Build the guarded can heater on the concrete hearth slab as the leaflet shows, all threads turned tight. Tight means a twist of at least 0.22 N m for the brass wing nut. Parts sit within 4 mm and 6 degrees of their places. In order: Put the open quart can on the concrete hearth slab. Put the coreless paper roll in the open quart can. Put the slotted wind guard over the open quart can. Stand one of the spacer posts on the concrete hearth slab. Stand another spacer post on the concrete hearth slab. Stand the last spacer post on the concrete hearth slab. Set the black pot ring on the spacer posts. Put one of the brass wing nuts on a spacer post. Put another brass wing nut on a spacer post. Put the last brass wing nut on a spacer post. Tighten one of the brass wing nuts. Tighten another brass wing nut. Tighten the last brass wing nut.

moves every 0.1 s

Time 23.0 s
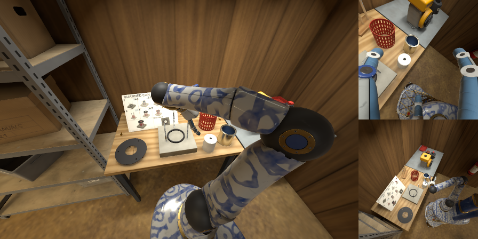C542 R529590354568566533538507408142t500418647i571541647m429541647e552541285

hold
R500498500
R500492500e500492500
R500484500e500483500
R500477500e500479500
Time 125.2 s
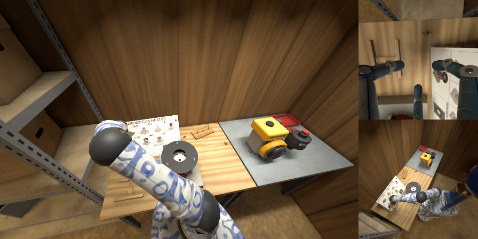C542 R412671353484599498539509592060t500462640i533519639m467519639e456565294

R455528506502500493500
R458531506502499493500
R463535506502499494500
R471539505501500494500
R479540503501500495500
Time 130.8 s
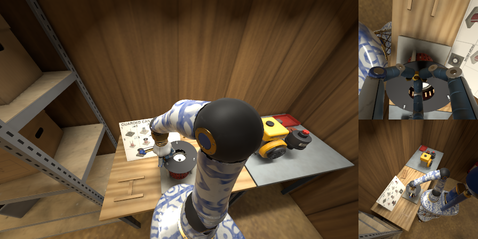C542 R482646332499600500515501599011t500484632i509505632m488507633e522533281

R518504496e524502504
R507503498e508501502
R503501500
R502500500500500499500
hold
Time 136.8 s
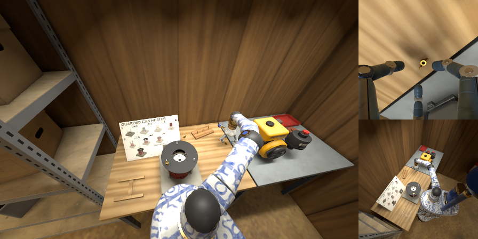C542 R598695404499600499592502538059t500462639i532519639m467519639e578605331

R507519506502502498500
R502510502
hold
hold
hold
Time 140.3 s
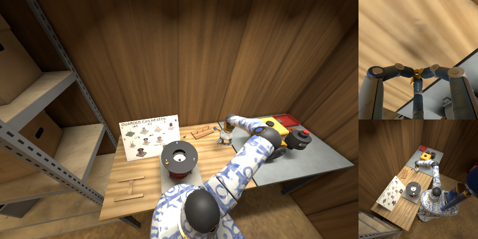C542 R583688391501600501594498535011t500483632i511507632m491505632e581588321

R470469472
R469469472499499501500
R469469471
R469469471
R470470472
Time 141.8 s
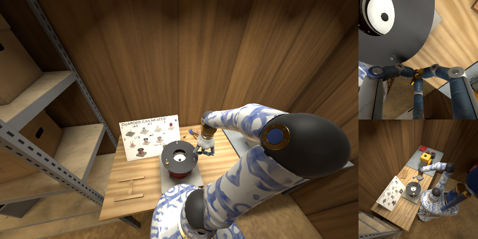C542 R532647342502600501593498537011t500483632i512506632m491505632e547538277

R469499471e499499479
R478502480e502501488
R488503490e502500496
R494502497e501500500
R497501498e501500500
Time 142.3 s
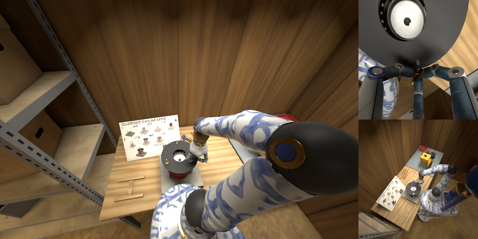C542 R524648334501600500593499537011t500483632i512506632m491505632e545537272

R499500499500500501500e501500500
hold
hold
hold
R496503506
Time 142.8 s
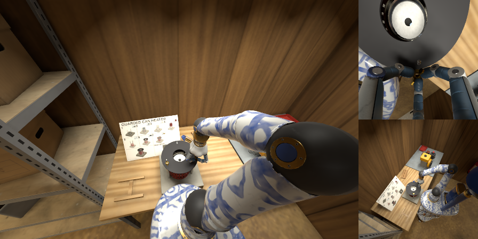C542 R523648334500600500593500537011t500483632i512506632m491505632e546537272

R492506511
R493506509
R498504503
R502504499
R502505499
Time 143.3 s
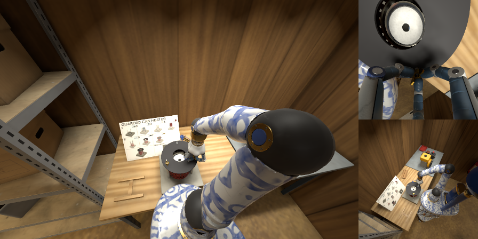C542 R522651337500600500593500537011t500483632i512506632m491505632e539536277

R500505500t500502499i496497497m503498498
R499505500
R500504500
hold
hold
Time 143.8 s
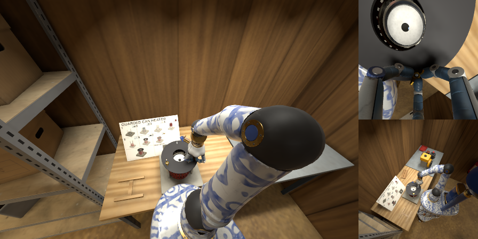C542 R522653337500600500593500537011t500482632i511506632m491505632e538535279

hold
R500499500t500501500i498498499m502499499
Rt500501500i499500500m501500500
R500498500t500499500i501500500m499500500
R499497500t500498499i502501499m498501499
R500491500t500497499i502501499m498501499
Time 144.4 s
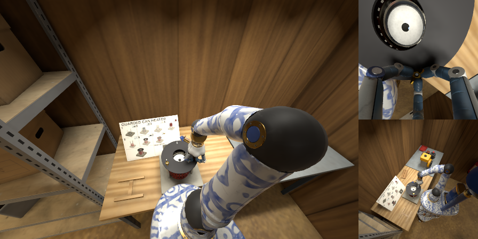C542 R522652336500600500593500537014t500481633i512507632m489506633e538535278

R500484500t500497500i503501500m497502500
R500481500t500495500i507504500m491505500
R500482500t500497500
R500490500t500499500i505503500m494504500
R500497500
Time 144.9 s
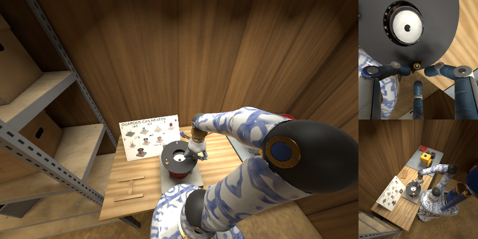C542 R522644337500600500593500537029t500476632i519511632m481511632e544537272

hold
hold
R502500509500503500500t500498500i502502500m498501500e493498509
R504500519500507500500t500492501i507504501m493504500e482496517
R505501526499509500500t500489504i511507506m488507505e471494523
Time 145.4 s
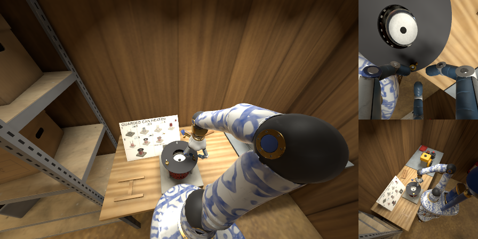C542 R522644341500600500595500532035t500474632i522513632m478513633e540536276

R506500530500510500500t500488507i511506507m489506507e478498526
R507499533501511500500e505505527
R509502540501514500500m497502503e526512535
R509506546500517499500t500497502e530518543
R506513547500518499500t500499500e524521545
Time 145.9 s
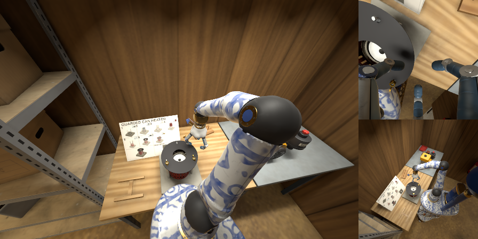C542 R526645361500600499600500508060t500462640i533519639m467519640e544540294

R504519545501518499500
R502526542501518499500t500501499
R499531539501518499500e511529543
R497535537502518499500e515535541
R496537536502518499500e512537539
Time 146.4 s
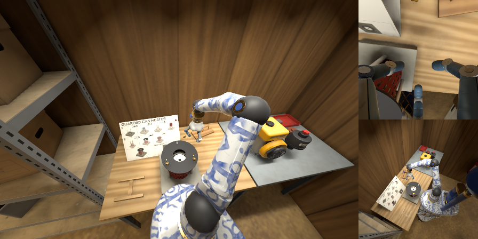C542 R527659384500600499597499474060t500462639i533519639m467519640e553556319

R495538536502518500500
R494538536502518500500e498537536
R492537536502518499500e497540534
R491537535502518499500e491539532
R488537535502517500500e483538531
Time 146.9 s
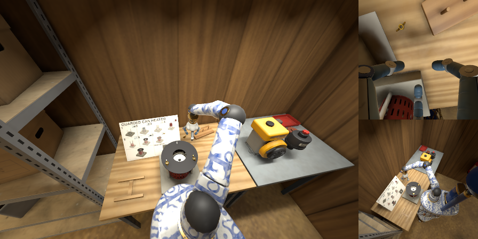C542 R523679404501600499582499443060t500462639i533519639m467519640e551577339

R485537534501517500500
R485535532501517500500
R486532529502516500500
R489524521502512500500
R493516514502507500500
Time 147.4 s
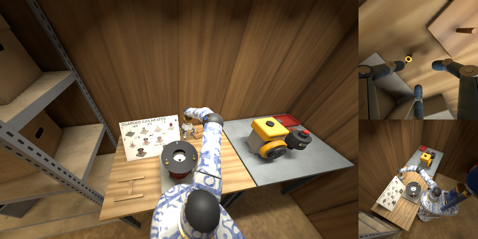C542 R516697420500600499563499422060t500462639i533519639m467519640e539598352

R497508507502504500500
hold
hold
hold
R496506502t500502499i497499497m502498497
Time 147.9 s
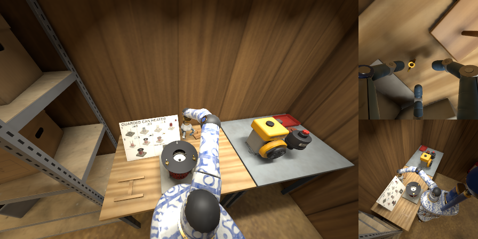C542 R515699422500600500560500420060t500462639i533519639m467519640e538600353

R492512505t500505495i496498494m504497494
R492516505i496498494m504498494
R494517503t500503496i496498496m504498496
R497516501t500501498i496498498m504498498
R499513500t500501498i496497499m504498499
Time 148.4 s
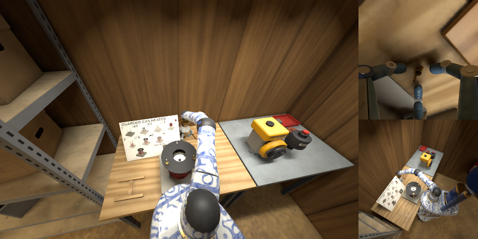C542 R512707423500600500560500420047t500467634i527516633m473516633e534608355

R500507500t500502499i496497500
Rt500503499i496497500m505497500
Rt500503500i496498500
Rt500503500i496498500m504497500
Rt500503500i496498500m505497500
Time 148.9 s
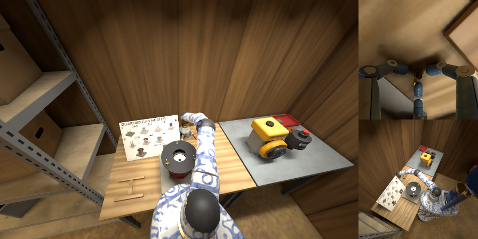C542 R512709424500600500560500420036t500471633i521512632m479512633e534609355

Rt500506500i496498500m505497500
Ri496498500m505498500
Rt500505500i496498500m505498500
Rt500504500i496498500m505497500
Rt500504500i496498500m505497500
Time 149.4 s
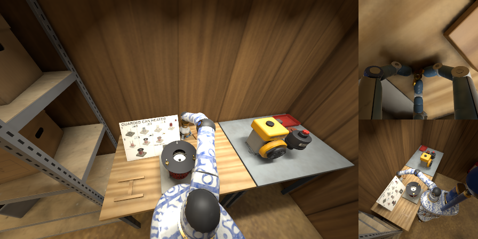C542 R512709424500600500560500420022t500478633i516509633m486509633e534609355

Rt500504500i496497500m505497500
Rt500505500i496497500m505497500
Rt500505500i496497500m505497500
Rt500500499i499500500m501499499
R500499500t500501498i497498497m503498496
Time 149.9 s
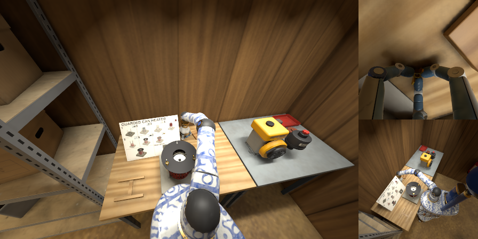C542 R512709424500600500560500420012t500483633i512507634m490506634e534609355

R501492499500499500500t500503497i495497495m505497495
R504482497500498500500i495497496
R509472488500494500500i496498498m504498498
R513466479499490500500
R516463473499487500500
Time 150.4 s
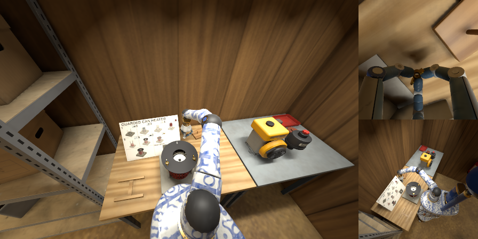C542 R515698418500600501567500426011t500483632i511506632m491505632e540597351

R516461470499485500500
R515460469499485500500
R513459469499484500500
R510459470498483501500
R507458470498482501500
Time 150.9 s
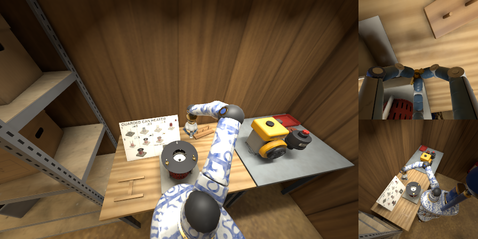C542 R522676402500600501586500449011t500483632i511506632m491505632e552574337

R504457470498481500500
R501457471499481500500
R499458472499481500500
R497459472498481500500
R491466471498480501500
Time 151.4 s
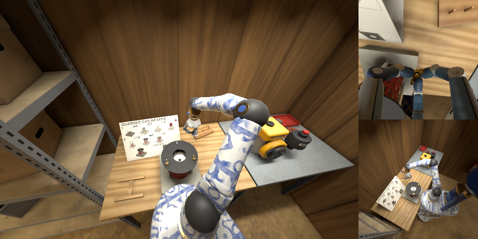C542 R523653386501600501598499482011t500483632i511506632m491505632e555557319

R483474471498479501500
R474484471499478500500
R466493471499477500500
R463498472499478500500
R464501475499480501500
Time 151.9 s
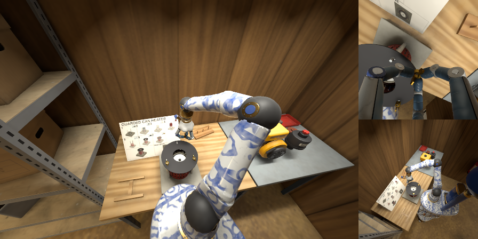C542 R508646370501600501597499524011t500483632i511506632m491505632e552550310

R473501482499485501500i497497497
R483501489499491501500
R491500494499495501500
R496500497
R499500499500499500500
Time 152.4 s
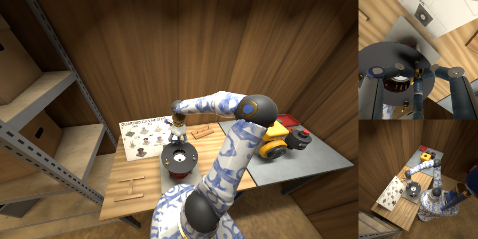C542 R499647364500600500592500539011t500483632i511506632m491505632e550549311

hold
hold
R496504504
R492509507
R493509505
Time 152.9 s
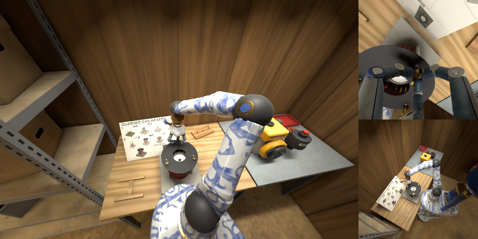C542 R497649365500600500592500540011t500483632i511506632m491505632e549550314

R498505501
R501503499
R502504499
R501506500
R500506500
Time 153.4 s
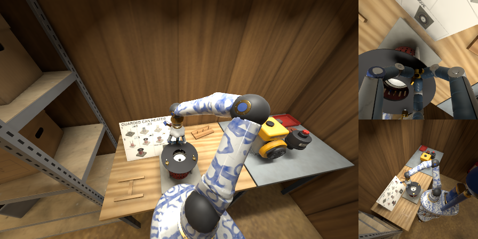C542 R497652365500600500592500540011t500483632i511506632m491505632e549551315

hold
R500501500
hold
R500500500
Rt500502499i498498499m503499498
Rt500501500i499499500m501500500
R500499500t500499500i501500500m499500500
Rt500499500i501501500m499501500
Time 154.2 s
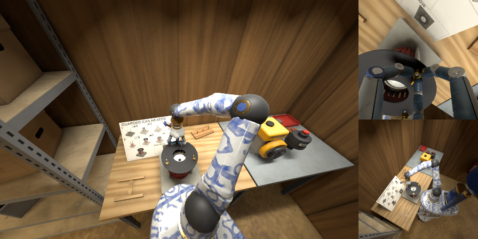C542 R497652365500600500592500540013t500482632i512507632m490506633e549552316

R500497500t500498500i502501500m498501500
R500491500t500497500m498501500
R500484500t500494500i506503500m494504500
R500481500t500496500i506504500m492505500
R500483500t500499500
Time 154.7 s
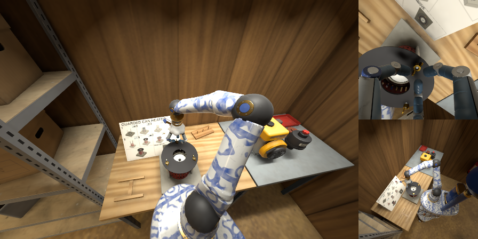C542 R497645365500600501592500540026t500476632i518510632m483510633e549549313

R500490500
Rm498501500
Ri501501500
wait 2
Rt500508504i496498502m503498503
Rt500525508i496500515m503498515
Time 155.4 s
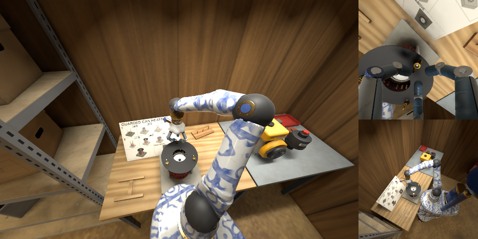C542 R497644365500600500592500540025t500481635i519511634m481511635e549549311

Rt500541504i498503521m502498520
Rt500547493i495501518m499500518
Rm504497508
hold
Rt500504497
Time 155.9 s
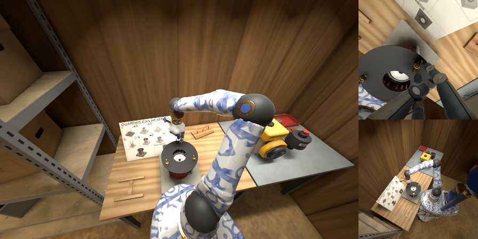C542 R497644365500600500592500540031t500532631i514513655m483509655e549549312

Rt500496503i497498496m504497497
Rt500488508i495495485m505497485
Rt500479512i500496467m502499467
Rt500477511i504499460m498502459
Rt500480508i508503471m493505471
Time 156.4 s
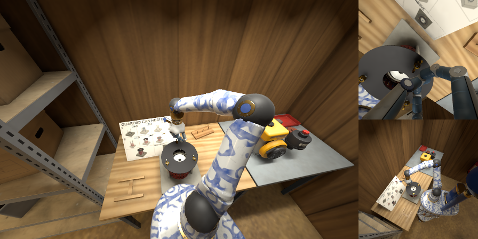C542 R497644365500600500592500540016t500517639i515506623m485505622e549549311

Rt500482509i504504481
Rt500491504i503503495m497503493
Rt500496502i502501497
R500500500499500501500i501501498m498501497
R502500500497500505500t500498500
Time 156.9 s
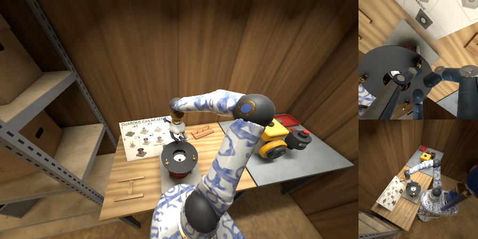C542 R497644365499600499592501540009t500501647i516509609m484509609e549549312

R505499499495500511500
R508499498492500519500e543525501
R510501497489499525500
R511502497488499526500
R509501498489499525500
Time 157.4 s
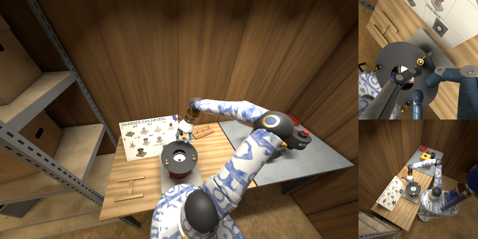C542 R501644363461590482582543537010t500500646i516510609m483509608e570564312

R507501498491500519500
R505501498494500512500
R501501499497500506500
hold
hold
hold
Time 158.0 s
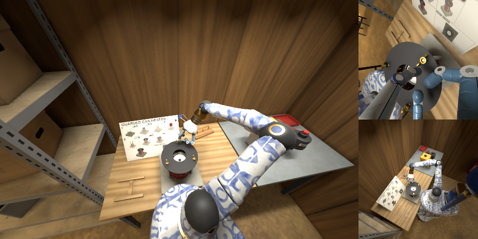C542 R502644363447581476574558533010t500500646i516510609m483509608e580575312

R501504505
R502508508
R500510504
R497509495
R489505486500500500500e502501498
